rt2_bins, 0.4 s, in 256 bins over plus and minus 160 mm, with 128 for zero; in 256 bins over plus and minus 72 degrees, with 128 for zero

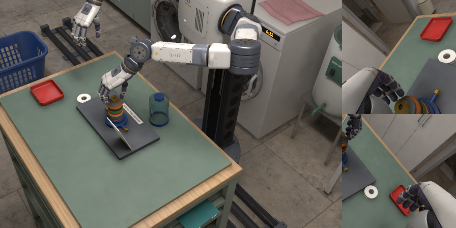R 545 -124 1118, 0 0 -100, 94 34 0, 67, tips 15 6 124, 21 88 125, 4 88 125, -12 89 122, -28 91 109. L 606 154 1059, 0 1 -100, -91 42 0, 35, tips 15 -22 124, 21 -72 126, 4 -71 125, -13 -72 121, -28 -75 109. Base. Camera 1100 1122 2024, -44 -57 -70, -81 59 3

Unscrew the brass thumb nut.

0 128 128 128 128 128 128 75 128 128 128 128 128 128 128 128 128 128 128 128 128 128 128 128 129 128 128 128 68 163 128 128 128 128 128 128 128 128 128 128 128 128 128 128 128 128 128 128
